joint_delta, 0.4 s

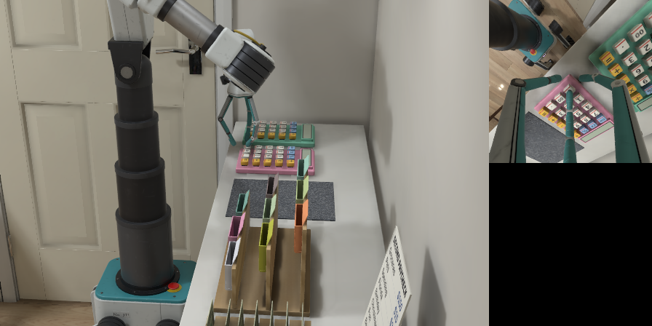R joints 57 13 -108 118 48 -87 97, 289 95 43, 2 -1 -100, 96 28 2, 38, tips 0 -28 200, 23 14 200, -19 9 198. Torso joints 488. Base. Camera 465 -1842 853, -8 91 -41, 100 9 0

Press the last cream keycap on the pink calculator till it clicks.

R501515560557538444619564t500476500i521513500m461530503 B500500500
